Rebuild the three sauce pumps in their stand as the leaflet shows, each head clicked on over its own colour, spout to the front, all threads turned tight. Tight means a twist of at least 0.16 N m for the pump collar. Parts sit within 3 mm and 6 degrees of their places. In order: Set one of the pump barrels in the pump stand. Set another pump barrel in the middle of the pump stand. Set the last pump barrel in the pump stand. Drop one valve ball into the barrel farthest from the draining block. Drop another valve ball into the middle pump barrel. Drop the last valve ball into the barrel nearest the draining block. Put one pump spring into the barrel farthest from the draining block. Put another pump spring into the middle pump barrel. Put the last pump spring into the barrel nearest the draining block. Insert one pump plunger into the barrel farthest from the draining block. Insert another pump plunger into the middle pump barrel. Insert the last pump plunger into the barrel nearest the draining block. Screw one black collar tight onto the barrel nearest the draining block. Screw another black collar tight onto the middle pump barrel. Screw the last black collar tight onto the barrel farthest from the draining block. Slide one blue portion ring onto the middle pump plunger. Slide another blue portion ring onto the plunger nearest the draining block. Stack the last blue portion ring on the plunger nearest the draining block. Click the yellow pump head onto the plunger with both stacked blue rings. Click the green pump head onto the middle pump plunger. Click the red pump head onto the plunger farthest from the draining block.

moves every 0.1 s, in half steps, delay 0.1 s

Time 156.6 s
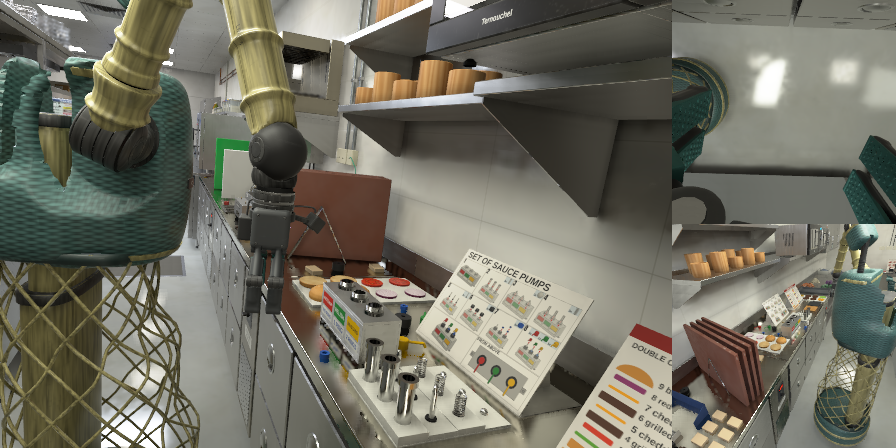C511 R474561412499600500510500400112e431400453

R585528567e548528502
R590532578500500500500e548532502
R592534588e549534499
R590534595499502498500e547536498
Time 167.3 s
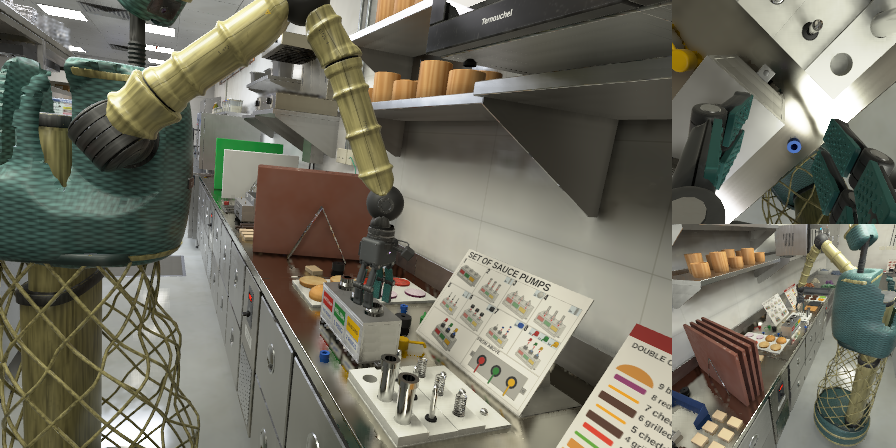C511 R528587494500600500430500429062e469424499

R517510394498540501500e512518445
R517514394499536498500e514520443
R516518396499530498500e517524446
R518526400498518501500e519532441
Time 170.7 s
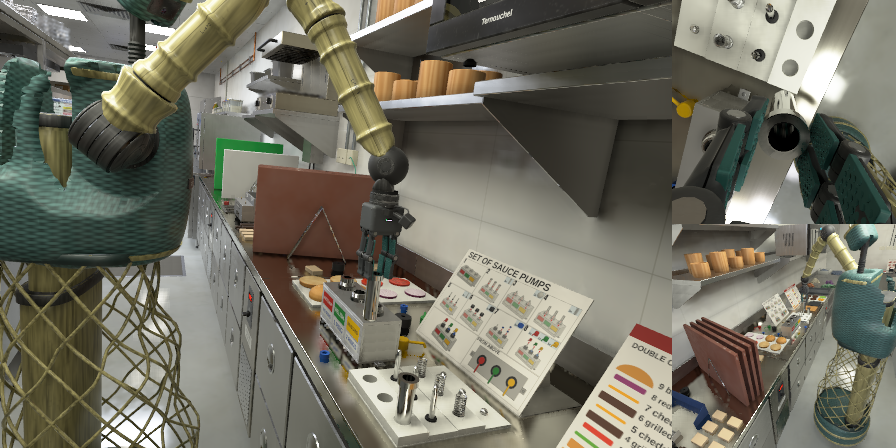C511 R525564482500600500409500458038e456410498

hold
B500500502
B492500511
B479499528
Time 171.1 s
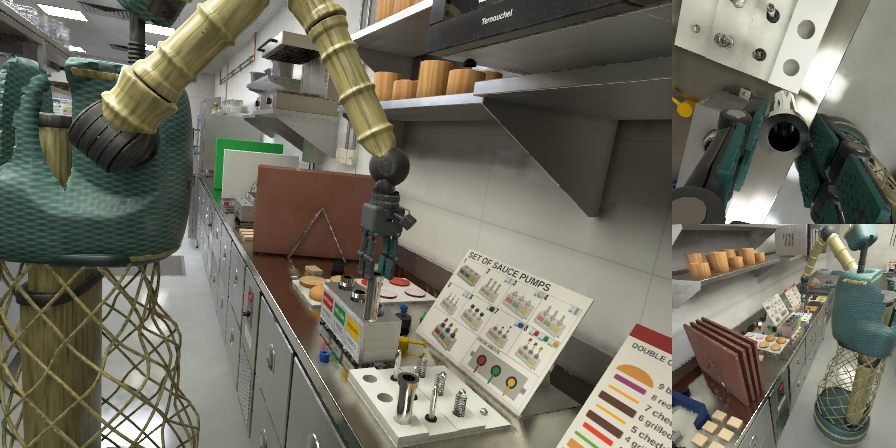C511 R525565482500600500410500457038e456410498

R494494507 B468499539
B462499541
R493492503 B462499541
B470500533
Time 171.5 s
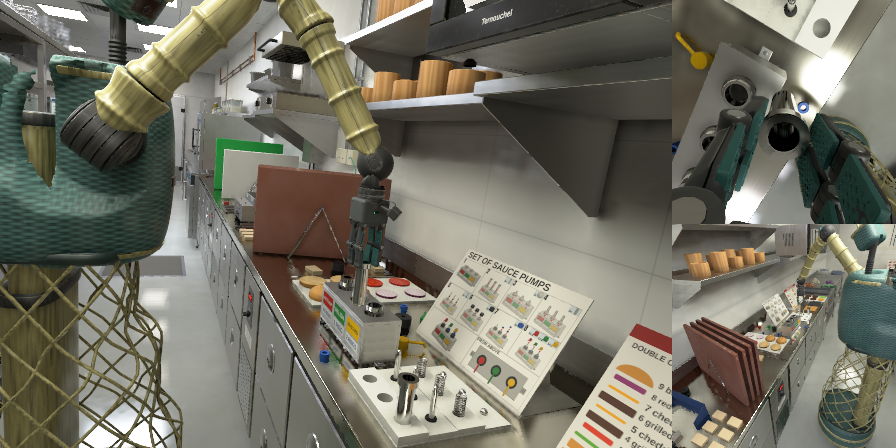C511 R518564507500600500417500445038e449410511

B482501517
R507504495
hold
hold
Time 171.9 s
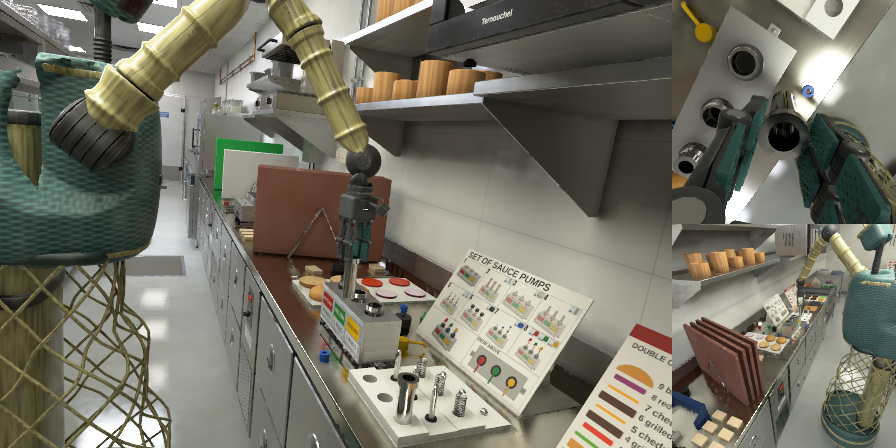C511 R513565512500600500419500441038e443410516

hold
hold
hold
hold
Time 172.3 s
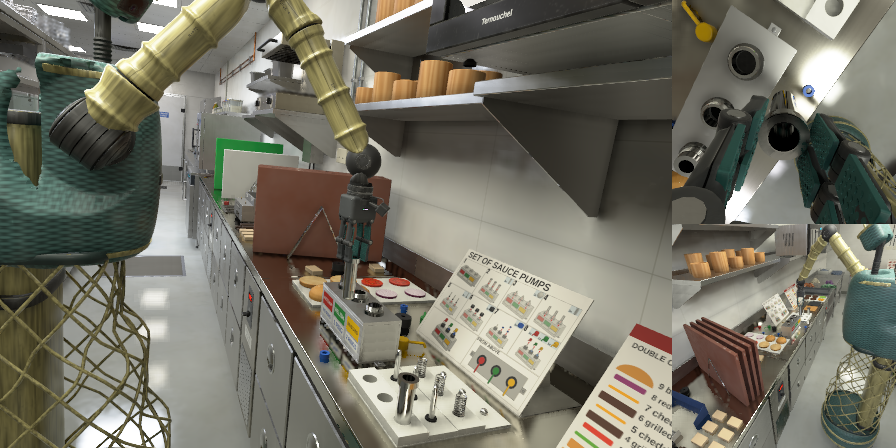C511 R513564513500600500419500441038e443410515

hold
hold
R500494506 B500500500
R511484532
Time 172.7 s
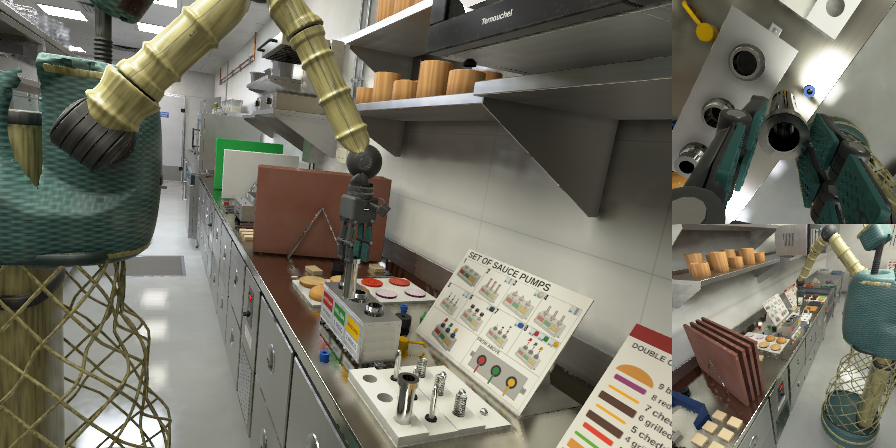C511 R514565513500600500419500441038e443410516

R522472560
R529462581
R532462590
R529486583
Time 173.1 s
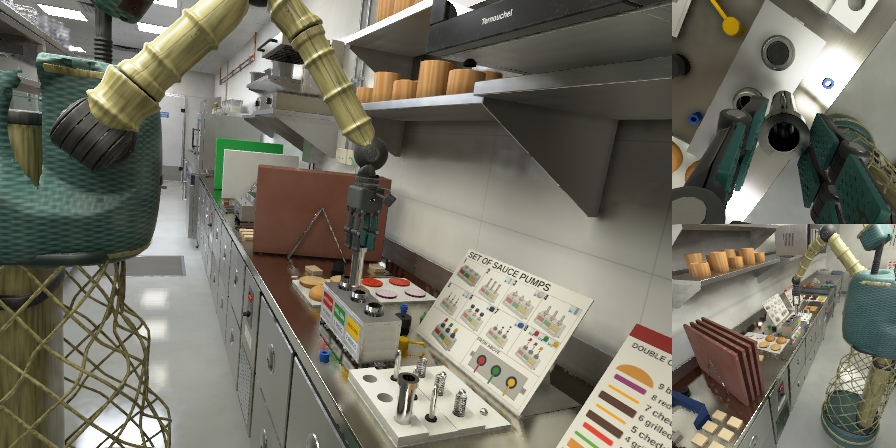C511 R519559526500600500419500441038e441410523

R524514566
R514530535
R505530513
R498516501
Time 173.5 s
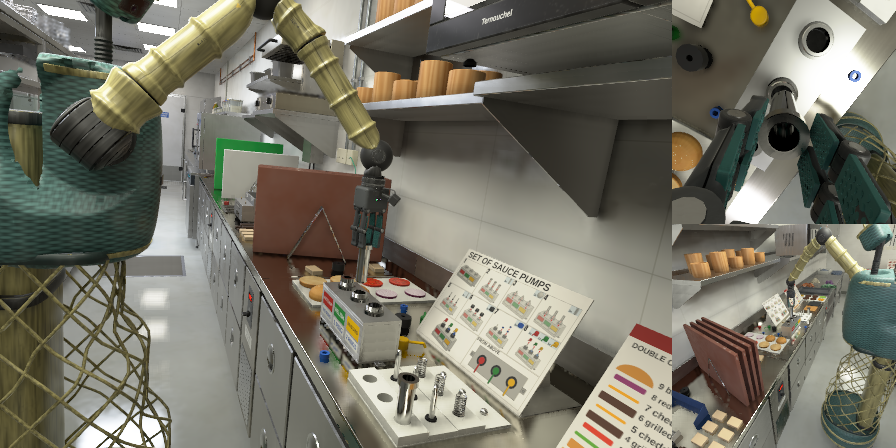C511 R523562538500600500419499441038e442415533

hold
hold
R500498500
hold
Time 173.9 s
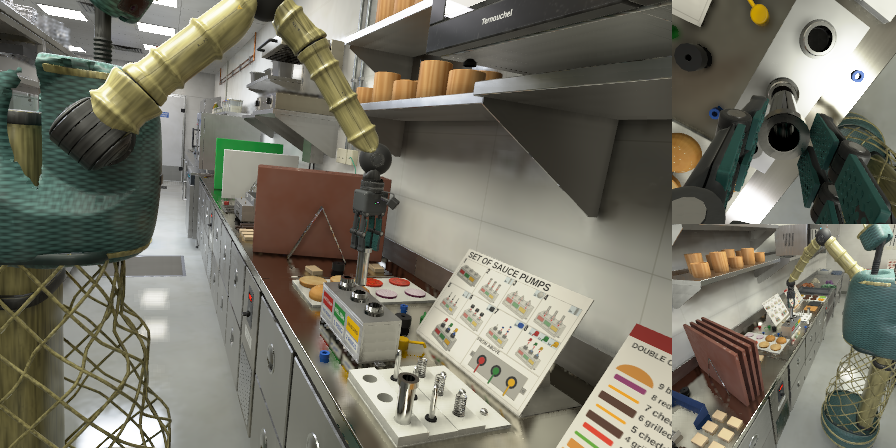C511 R523563538500600500419500441038e443416532

hold
hold
R497498499
hold
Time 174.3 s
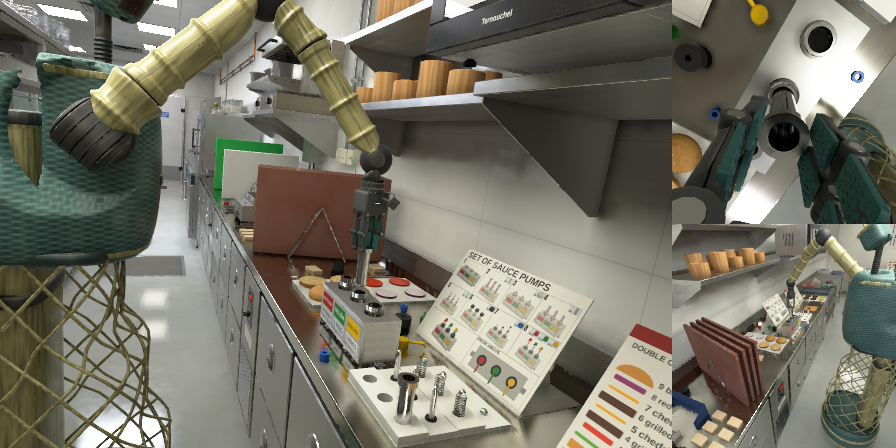C511 R523563538500600500419500441038e444416533

hold
hold
R501512502
R501526502
R501528502
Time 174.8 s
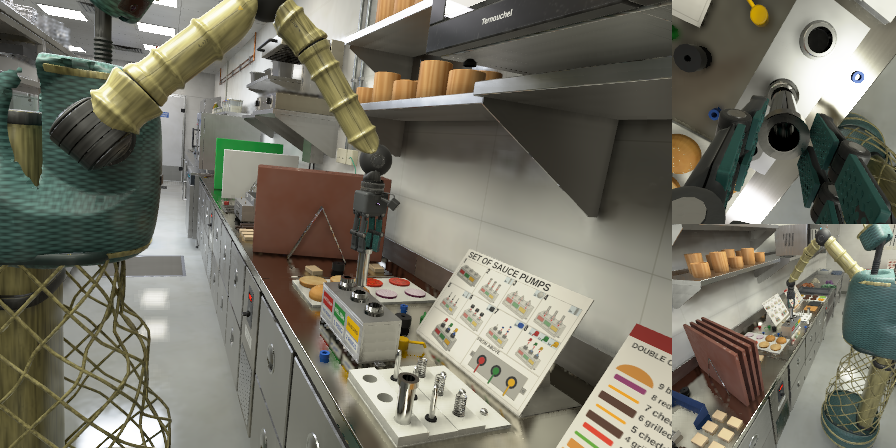C511 R523565538500600500419500441038e444417533

R501522502
R498524501
R496534502
R498554501
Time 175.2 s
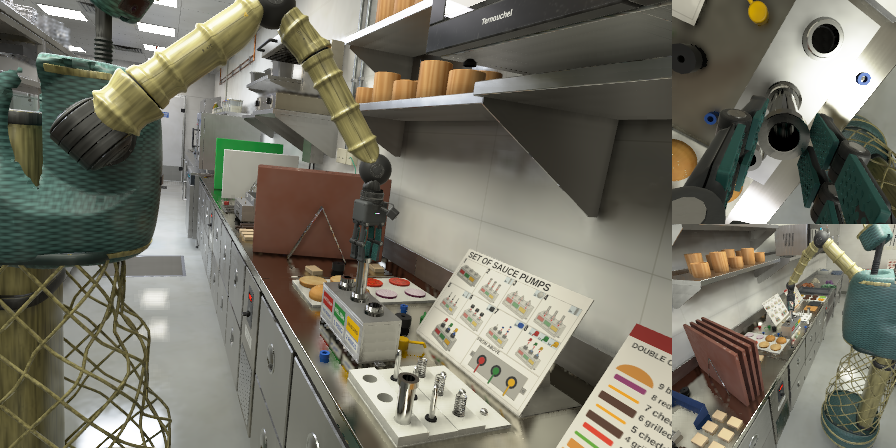C511 R523571538500600500419500441038e448420533

R501570502
R499576503
R498568501
R496548500
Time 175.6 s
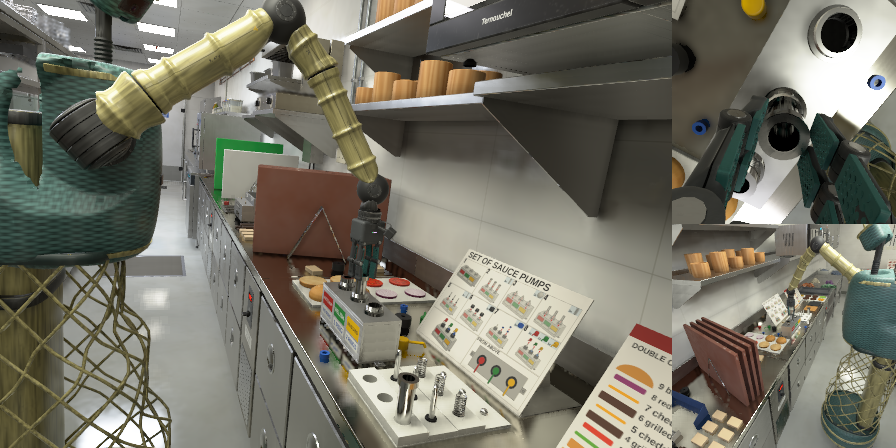C511 R524585538500600500419500441038e455429534

R498528501500500500518
R498512501
hold
hold
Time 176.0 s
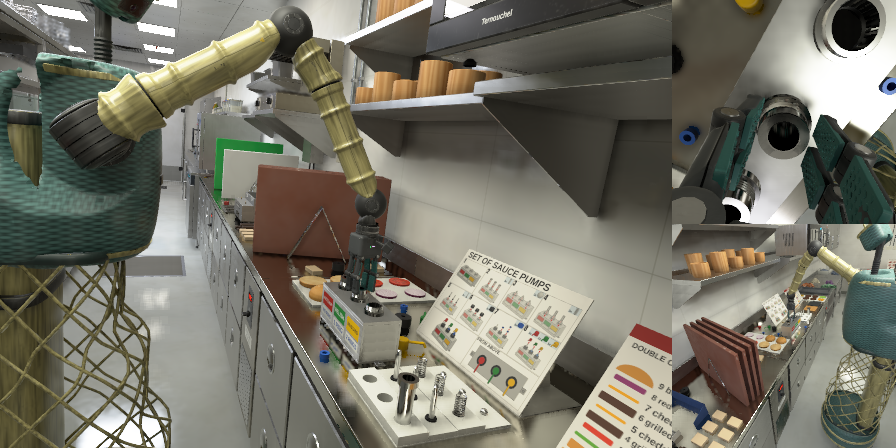C511 R523593538500600500420500441054e459435535

hold
hold
R502474484
R507452463500502500500
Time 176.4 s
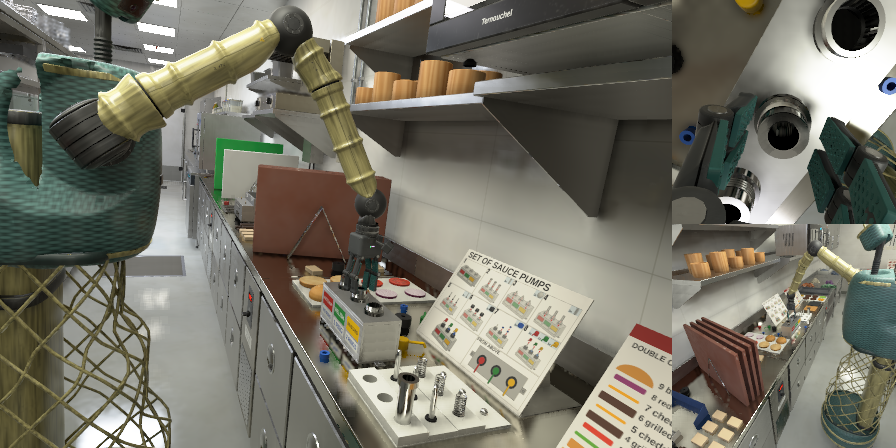C511 R523593538500600500420499441056e459434535

R513454432
R516478407500504500500
R522494394500506500500
R522500394500506500503
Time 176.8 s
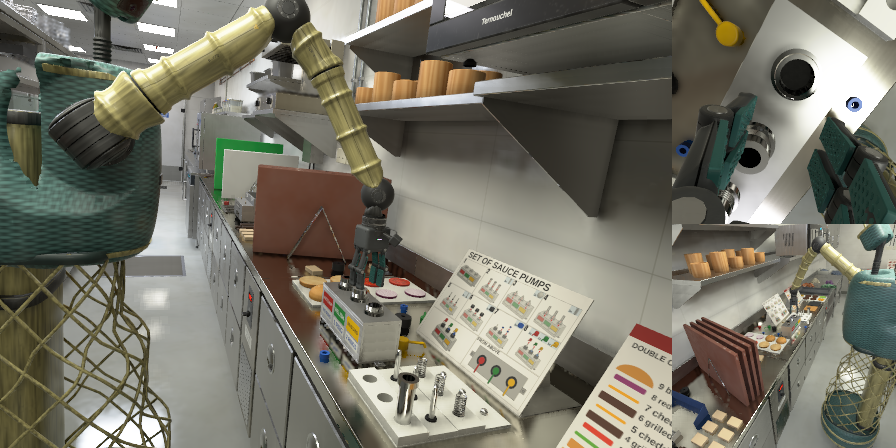C511 R526585522500600500418500443056e458429525

R521502397500508500500
R519502397500508500503
R520506395498508501500
R523508396497508499500
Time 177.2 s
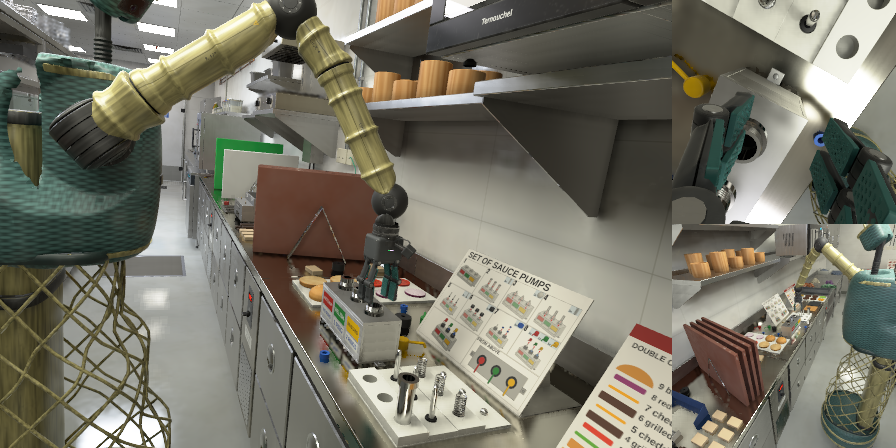C511 R531586499500600501415500447060e462430509

R523508396499508498500
R520506395500508500500
R516504396500508500500e511516431
R514504395497508499503e508516430
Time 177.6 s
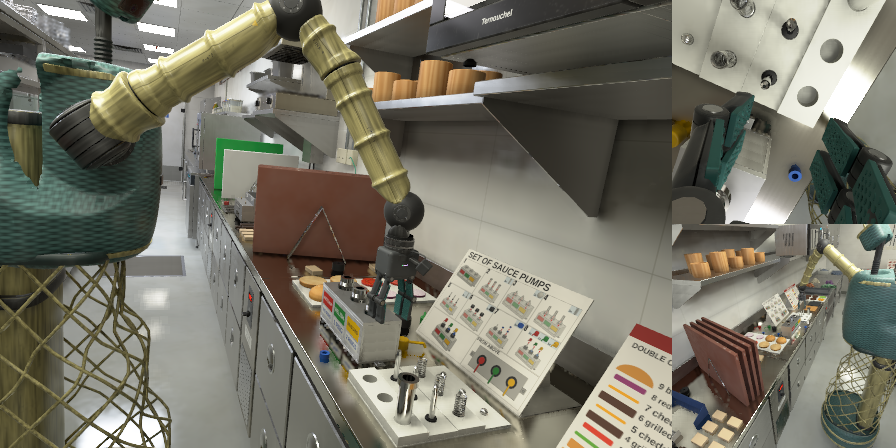C511 R536588476499600501412500453060e466433495

R514508395497506499500e507520432
R516510396500506500500e509524436
R514516397500504500500e511530435
R514522402499504498500
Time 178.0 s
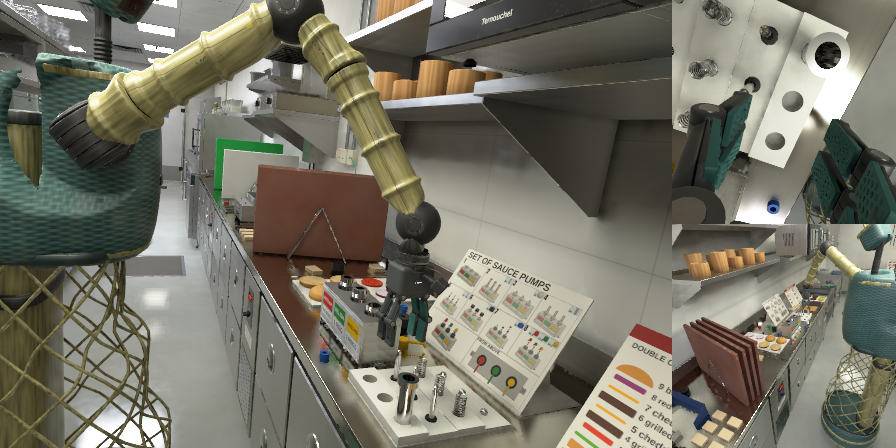C511 R539589453499600501410500457063e468438479

R510530423
R507534448
R504522477
R500506496
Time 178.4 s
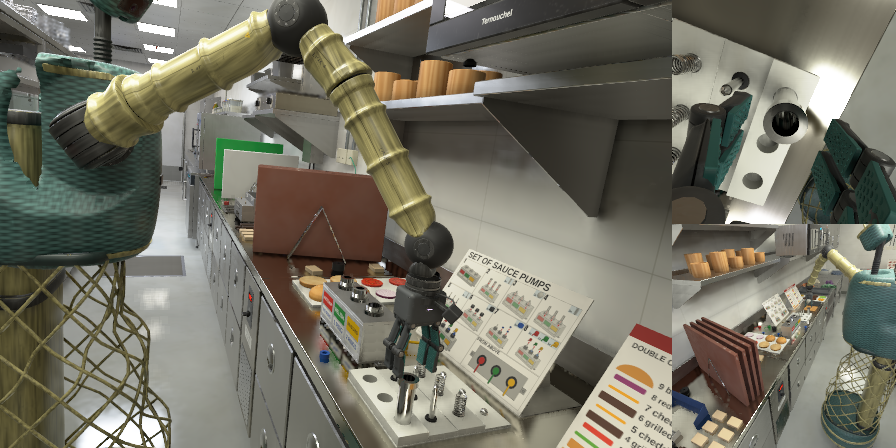C511 R541596437500600501409500458063e470446468

hold
hold
hold
hold
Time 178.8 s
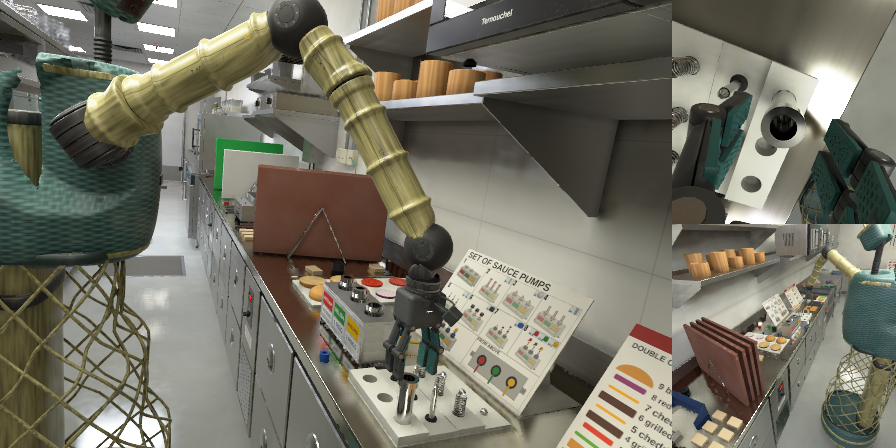C511 R541596437500600500409500458063e471446467

hold
R499498503
hold
R499498503
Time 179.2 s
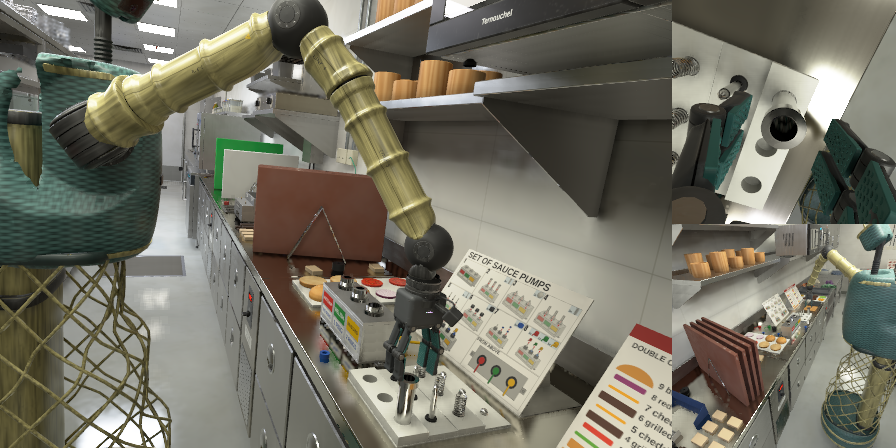C511 R541597437500600500409500458063e471446467

hold
hold
R499518503
R497534503498500501465
R497528503
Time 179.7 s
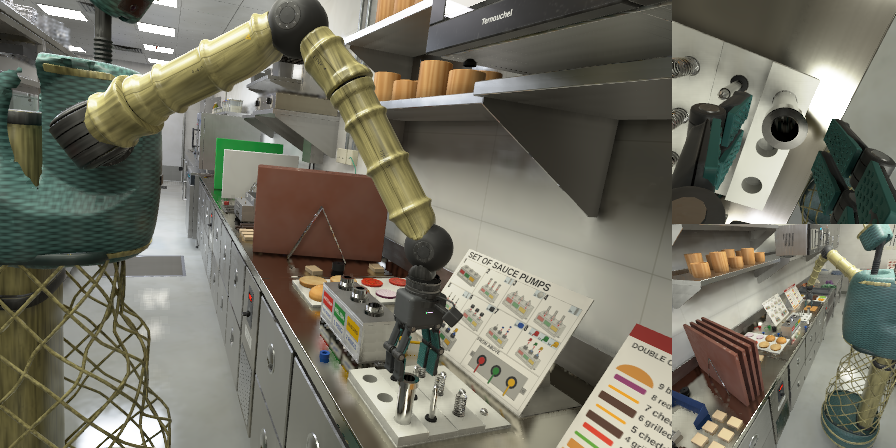C511 R541598438500600500409500458063e471447467

R501508502
hold
hold
hold
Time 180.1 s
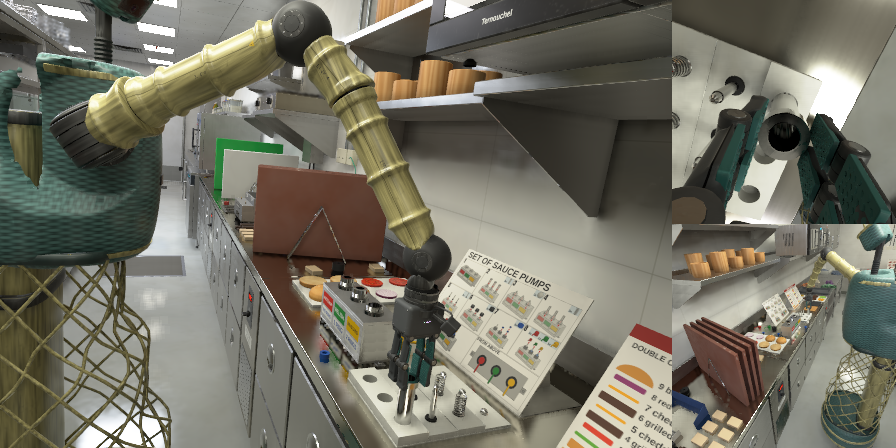C511 R541602438500600500409500458038e473450468

hold
hold
hold
R498496501
hold
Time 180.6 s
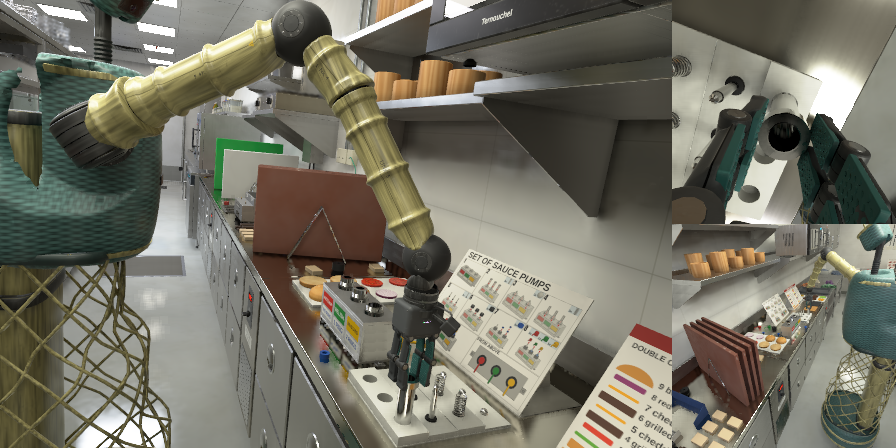C511 R541602438500600500409500458038e473450467

hold
R499460503
R498424505
R493408525
R488414546500500500500
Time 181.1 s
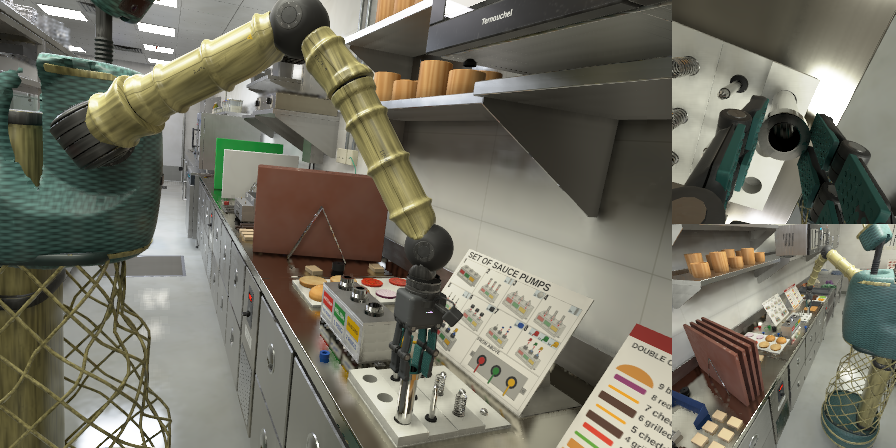C511 R541594438500600500409500458038e470444469

R490430571
R489450591
R489458600
R490456599
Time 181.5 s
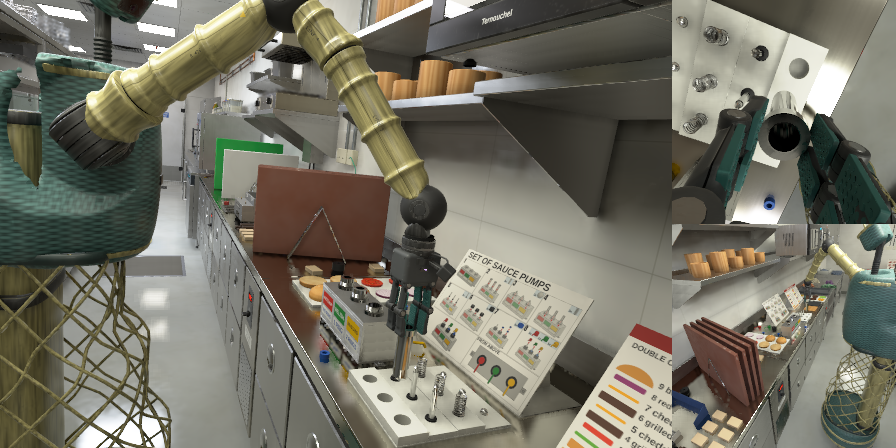C511 R539580452500600500409500458038e464432480

R488454598
R486456598
R489458600
R490460597
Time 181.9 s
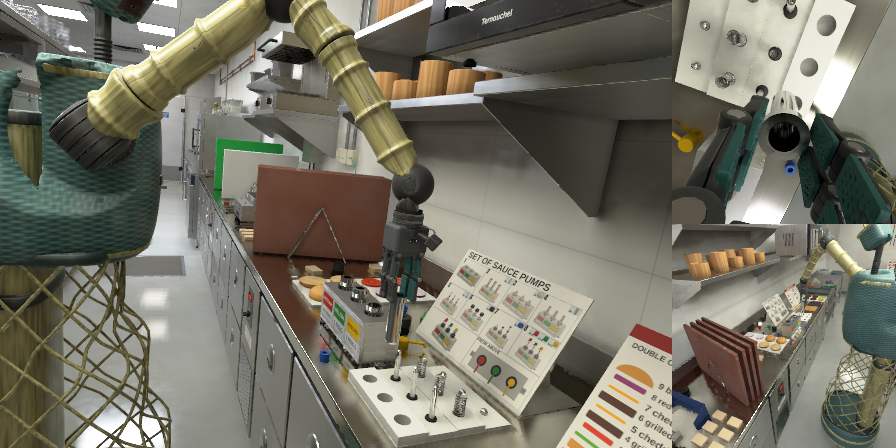C511 R536571473500600500409500458038e459424495

R489460600
R487462600e471476557
R487466600e472480554
R488472598e474486558
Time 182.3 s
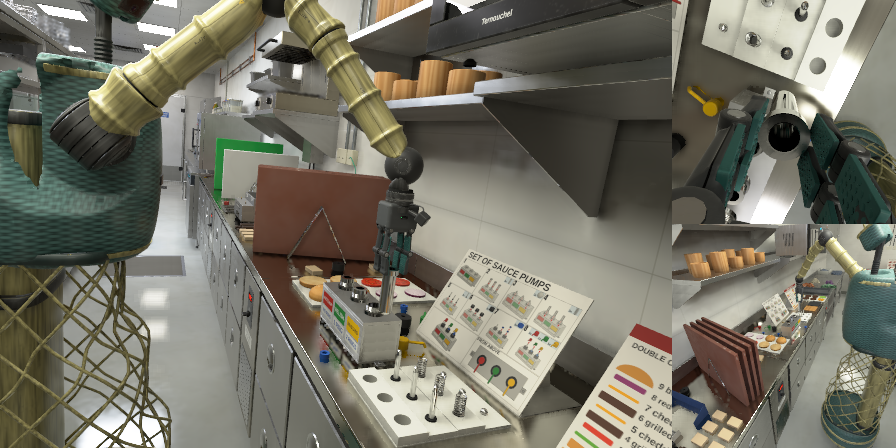C511 R534563494500600499409500458038e453418509

R488486593e480494558
R490500582e488502550
R494514548e501510530
R498522516
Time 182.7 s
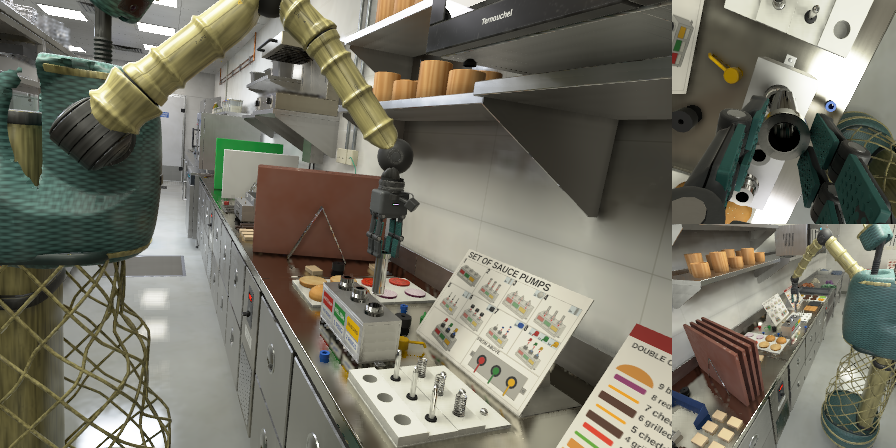C511 R532560514500600499409500458038e448417522

R498516501
hold
hold
hold
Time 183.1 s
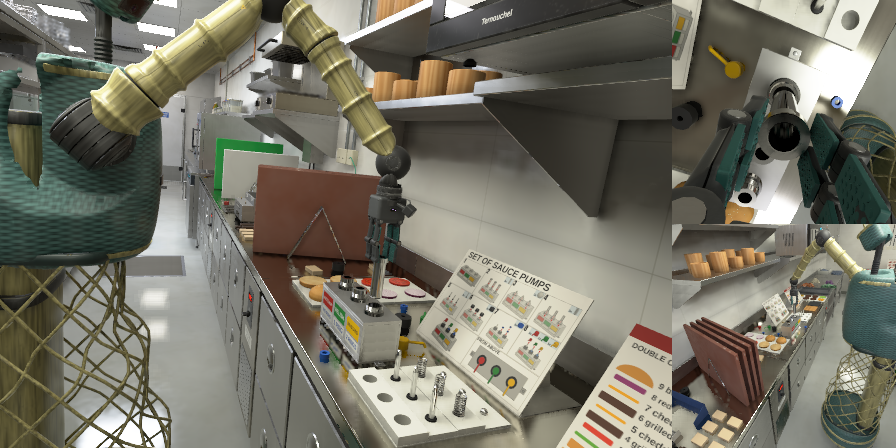C511 R532564516500600500409500458038e449418523

hold
hold
R501500497
hold
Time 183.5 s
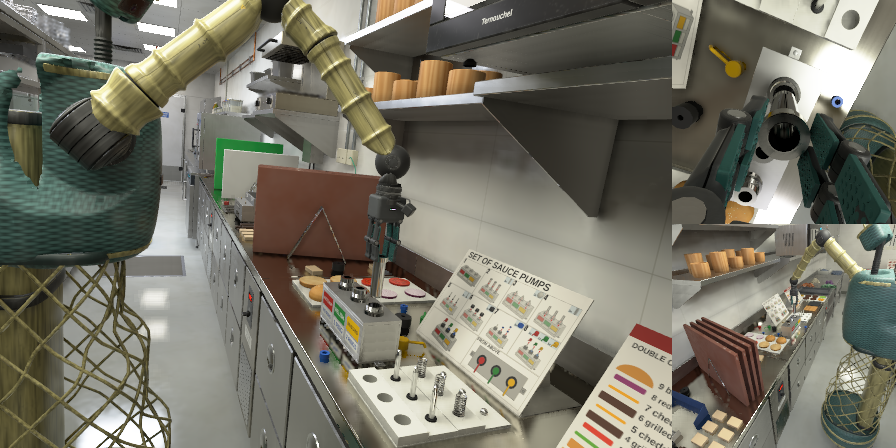C511 R531563517500600500409500458038e449418523

R500498500
hold
hold
R498514501
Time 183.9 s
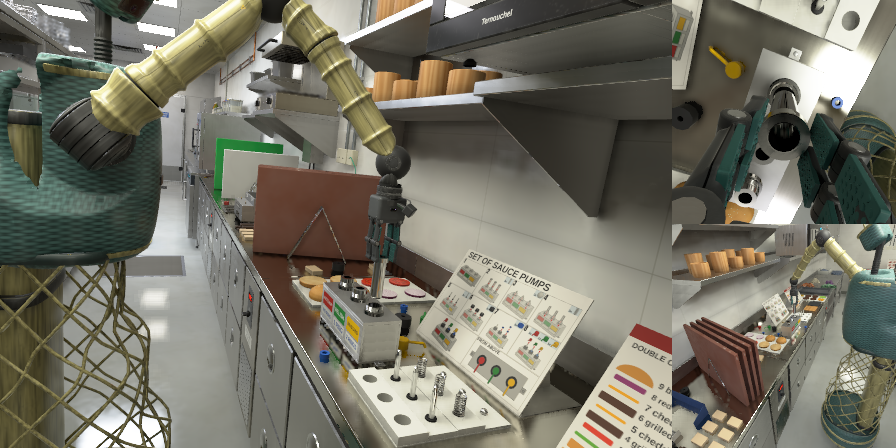C511 R532563516500600500409500458038e450419523

R498528501
R498530501
R498522501
R498524501
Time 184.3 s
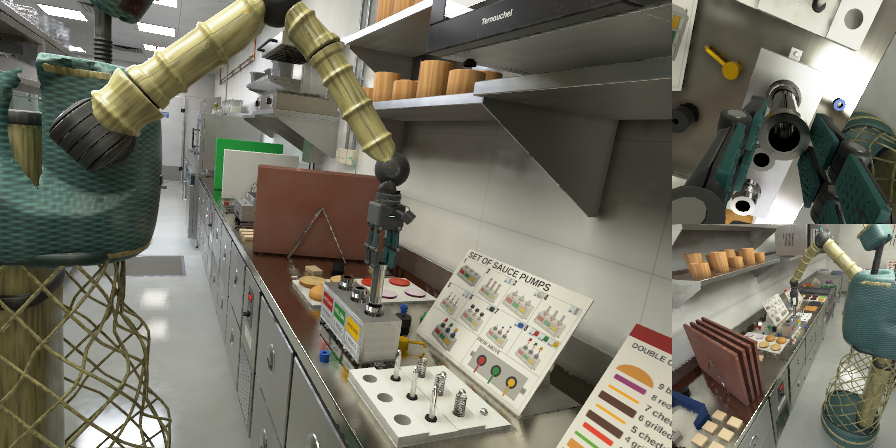C511 R532568516500600500409500458038e452421523

R498532501
R498552501
R498570501
R498578501
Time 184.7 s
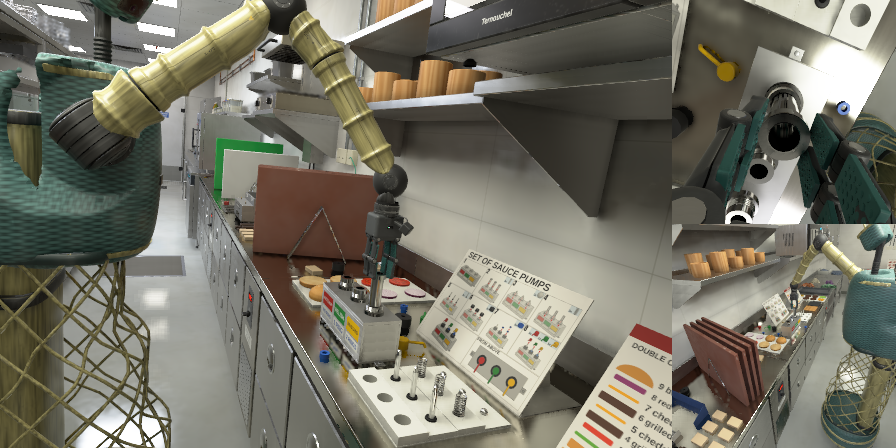C511 R531577516500600500409500458038e456426523

R498570501
R498546501
R498528501500500500518
R498512501
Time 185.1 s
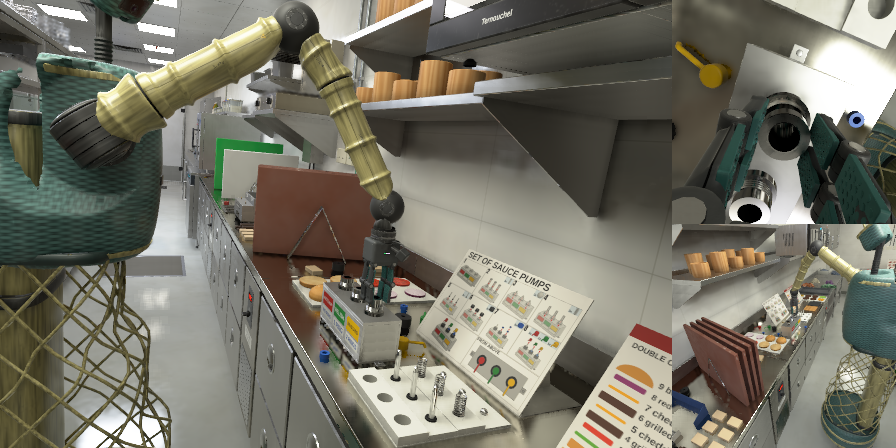C511 R532592516500600500409500458038e464435523

hold
hold
hold
hold
hold
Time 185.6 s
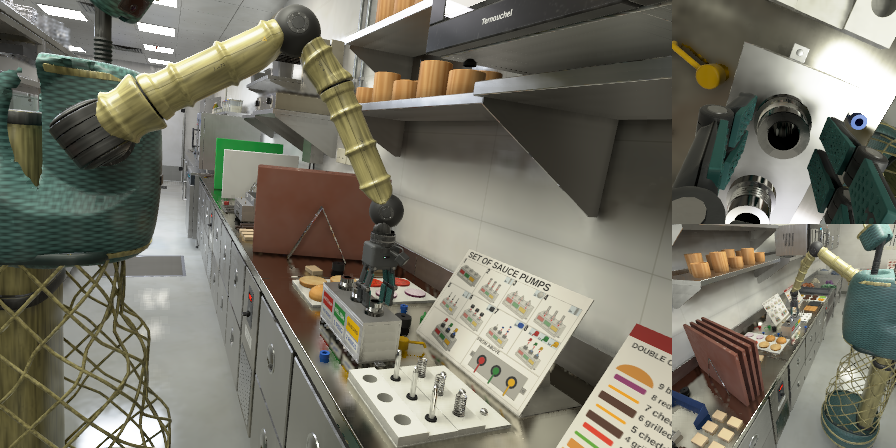C511 R531594516500600500409500458056e465437523

hold
R499498503
hold
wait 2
R510476494500492500500
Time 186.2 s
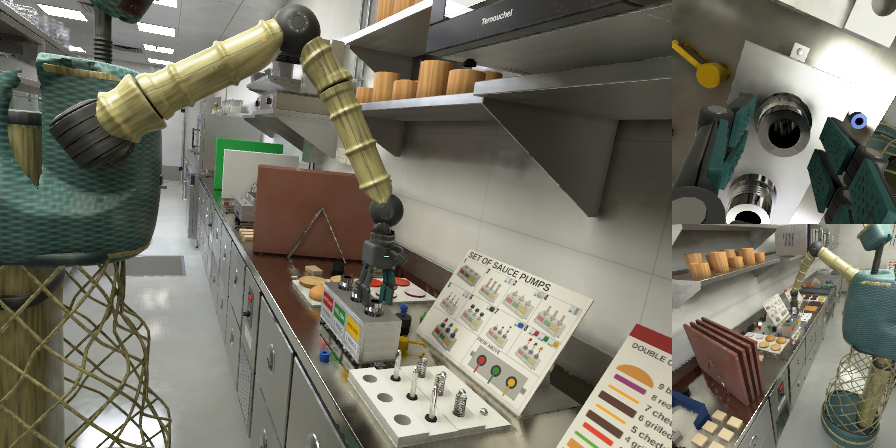C511 R531593517500600500409500458056e465437523

R525456488500484500495
R552468475500470500500
R574496464500456500488
R589518458501444502500
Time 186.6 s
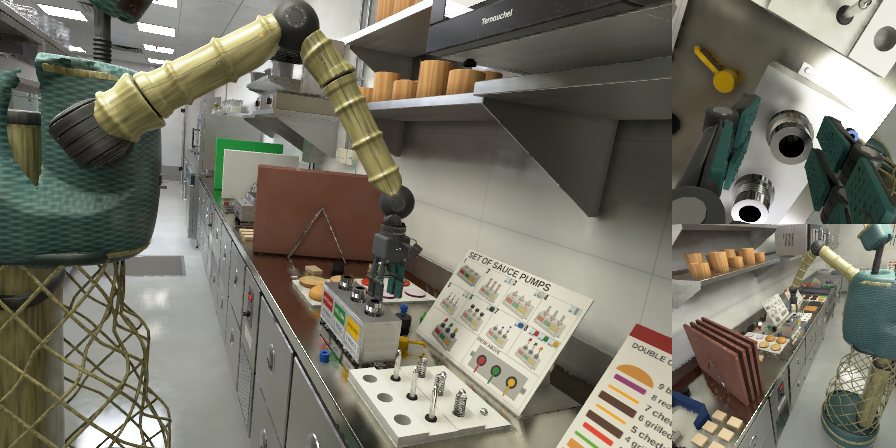C511 R539587513500600499418500443048e464435519

R589528458502438499492
R584530457501432497500
R579530460501430497500
R571542463499430498500
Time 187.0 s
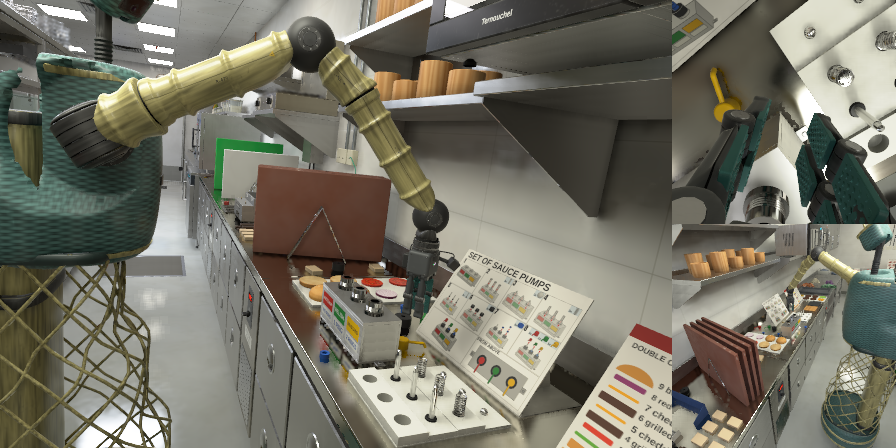C511 R558593503499600500454500411034e474447503

R564558461499432498500
R551572462501436497500
R541580462501440497497
R527582470501450497500
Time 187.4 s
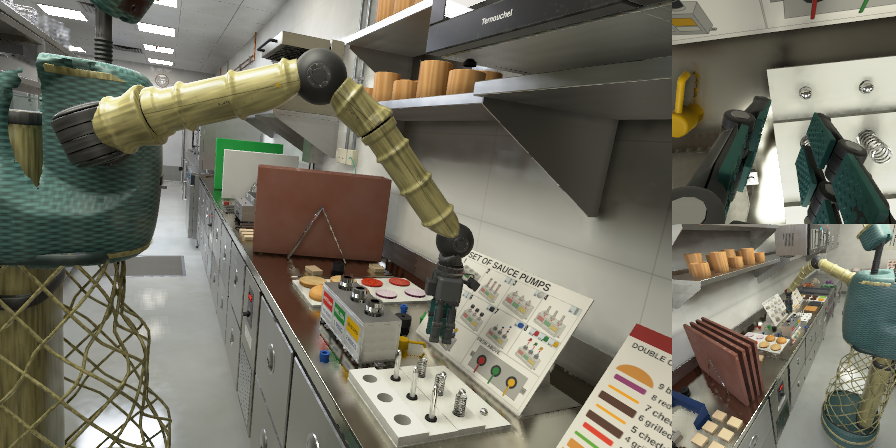C511 R571606494499600500502500400034e482465490

R518582480501460497500
R508570493501478497500
R500554500499492498500
R498528505
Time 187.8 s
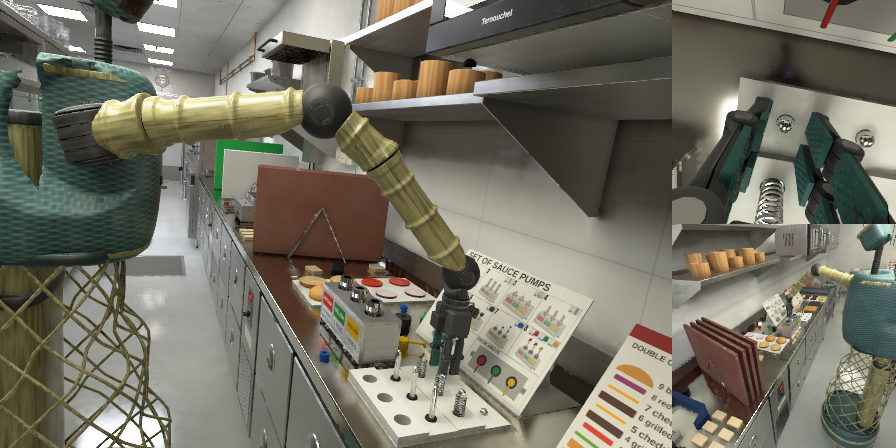C511 R575623490499600500526500403031e487483483

hold
hold
hold
R502502499
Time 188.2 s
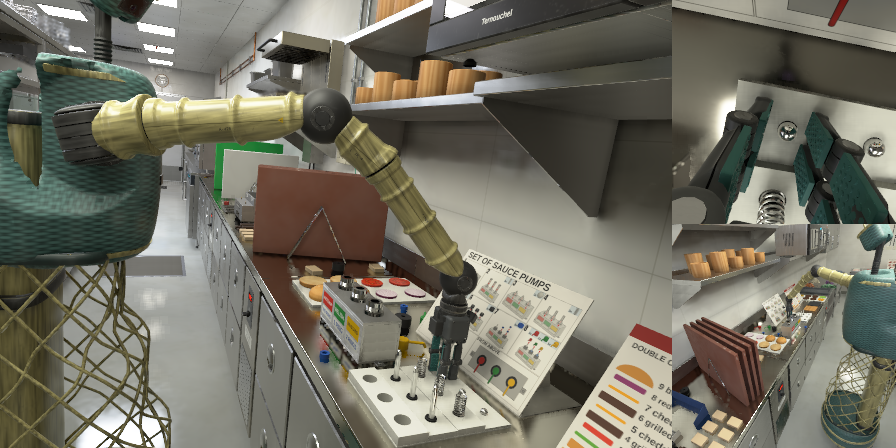C511 R575625490500600500526500403031e487485484

R506504498500500500469
hold
hold
hold
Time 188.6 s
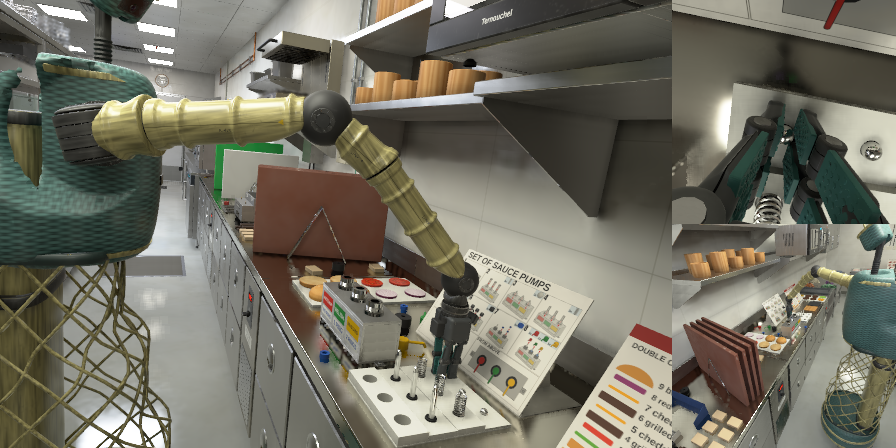C511 R575626490500600500526500403011e488486484

hold
hold
R493468509
R487436520
R473416541
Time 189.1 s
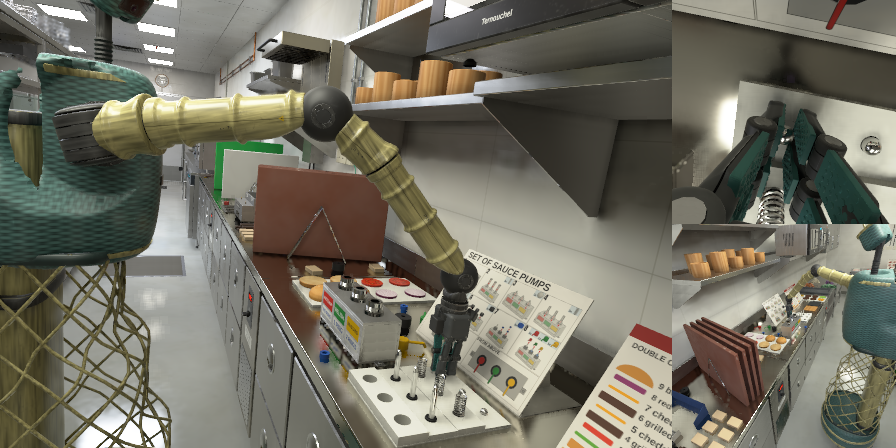C511 R575622491500600500526500403011e487484484

R459420558
R452428567
R449436572
R446440574501500502500
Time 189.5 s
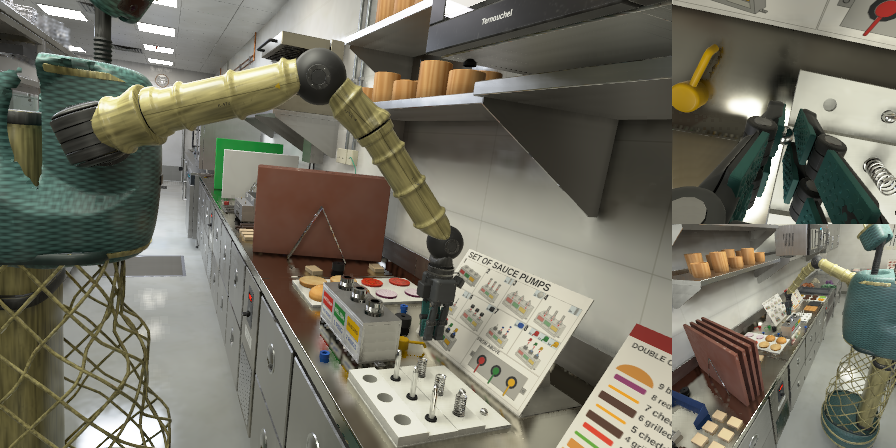C511 R566605503500600500526500403011e482465490

R444442574
R440444576
R438448577
R436454576
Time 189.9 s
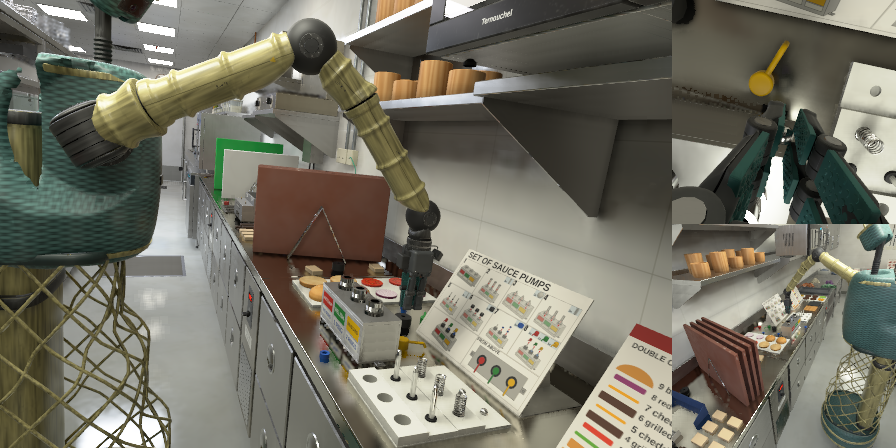C511 R554593519501600500526500403011e476449499

R433458575
R429464574e463448541
R425470576
R425476576
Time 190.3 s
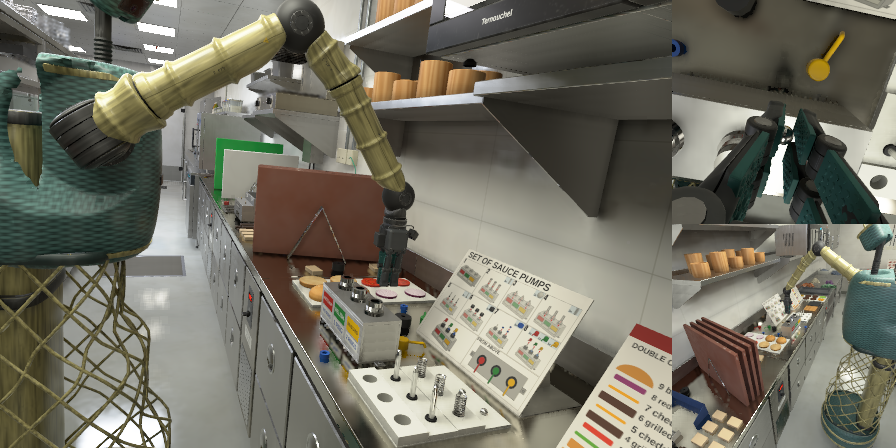C511 R539585535500600500526500403011e467436509

R426482578
R426490579
R430498578
R442518564
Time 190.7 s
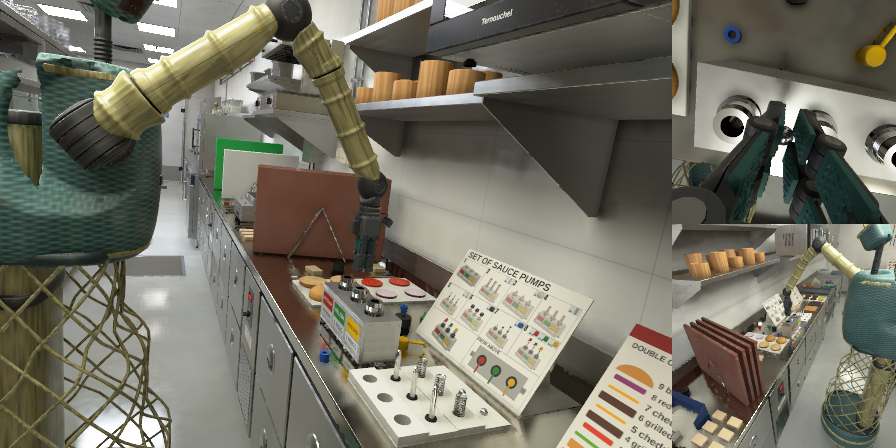C511 R523582552500600500526500403011e459428521

R459534547
R477540524
R492534507
R497518499
